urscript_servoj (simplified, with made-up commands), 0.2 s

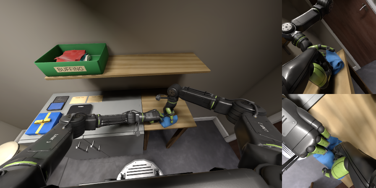R joints 60 44 -81 89 80 -88 34, 377 -223 844, -78 -11 -62, 60 15 -78, 22, tips 15 22 124, 15 75 125, 6 44 75, -10 41 65, -22 40 58. L joints 54 14 -103 74 16 21 37, 388 -173 826, 5 -66 -75, -4 75 -66, 0, tips 21 -44 80, 17 -47 124, 6 -43 74, -10 -40 66, -22 -38 60. Torso joints 475. Base. Camera 102 -8 1441, 66 -5 -75, -8 -100 0
right: servoj([1.0552, 0.7600, -1.4143, 1.5504, 1.3906, -1.5425, 0.5887])
right: rq_move(195)
right: set_thumb([0.015, 0.022, 0.124])
right: set_index([0.015, 0.075, 0.125])
right: set_middle([0.006, 0.044, 0.075])
right: set_ring([-0.010, 0.041, 0.065])
right: set_little([-0.022, 0.040, 0.058])
left: servoj([0.9489, 0.2357, -1.7911, 1.2917, 0.2847, 0.3580, 0.6515])
left: rq_move(255)
left: set_thumb([0.021, -0.044, 0.080])
left: set_index([0.017, -0.047, 0.124])
left: set_middle([0.006, -0.043, 0.074])
left: set_ring([-0.010, -0.040, 0.066])
left: set_little([-0.022, -0.038, 0.060])
set_torso([0.475])
set_base([0.000, 0.000, 0.0000])

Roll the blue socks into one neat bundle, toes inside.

right: servoj([1.0600, 0.7536, -1.4077, 1.5291, 1.3956, -1.5418, 0.5799])
right: rq_move(198)
right: set_ring([-0.010, 0.041, 0.066])
right: set_little([-0.022, 0.040, 0.059])
left: servoj([0.9486, 0.2348, -1.7911, 1.2906, 0.2847, 0.3581, 0.6515])
left: set_thumb([0.021, -0.045, 0.081])
left: set_index([0.017, -0.049, 0.125])
left: set_middle([0.006, -0.044, 0.074])
set_base([0.000, 0.000, -0.0001])
